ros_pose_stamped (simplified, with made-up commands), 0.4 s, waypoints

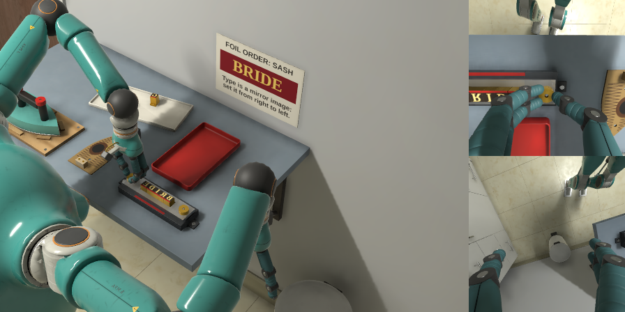R 351 -396 220, 0 0 -100, 0 100 0, 126, tips 0 -75 146, 12 74 147, -12 74 147. L 366 114 54, -1 0 -100, -23 97 0, 12, tips 0 16 145, 12 -13 146, -12 -14 146. Base. Camera -139 -946 1207, 46 57 -68, 80 -61 3
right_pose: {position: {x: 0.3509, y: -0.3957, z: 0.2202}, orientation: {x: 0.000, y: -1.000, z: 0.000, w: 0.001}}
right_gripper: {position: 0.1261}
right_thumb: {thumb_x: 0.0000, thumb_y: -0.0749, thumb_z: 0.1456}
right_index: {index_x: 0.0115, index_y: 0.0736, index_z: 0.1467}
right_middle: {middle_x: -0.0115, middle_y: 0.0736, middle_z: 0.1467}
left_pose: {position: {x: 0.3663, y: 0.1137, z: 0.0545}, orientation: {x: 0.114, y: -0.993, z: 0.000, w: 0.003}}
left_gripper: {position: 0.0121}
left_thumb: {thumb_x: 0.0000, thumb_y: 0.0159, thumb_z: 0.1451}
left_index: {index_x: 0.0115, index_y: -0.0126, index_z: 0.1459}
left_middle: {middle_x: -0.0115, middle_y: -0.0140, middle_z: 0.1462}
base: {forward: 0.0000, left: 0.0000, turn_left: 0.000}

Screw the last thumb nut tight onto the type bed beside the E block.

right_pose: {position: {x: 0.3511, y: -0.3959, z: 0.2201}, orientation: {x: 0.000, y: -1.000, z: 0.000, w: 0.002}}
left_pose: {position: {x: 0.3651, y: 0.1133, z: 0.0554}, orientation: {x: 0.090, y: -0.996, z: -0.001, w: 0.006}}
left_gripper: {position: 0.0144}
left_thumb: {thumb_x: 0.0000, thumb_y: 0.0178, thumb_z: 0.1453}
left_index: {index_x: 0.0115, index_y: -0.0142, index_z: 0.1459}
left_middle: {middle_x: -0.0115, middle_y: -0.0153, middle_z: 0.1461}
base: {forward: -0.0001, left: -0.0001, turn_left: 0.000}
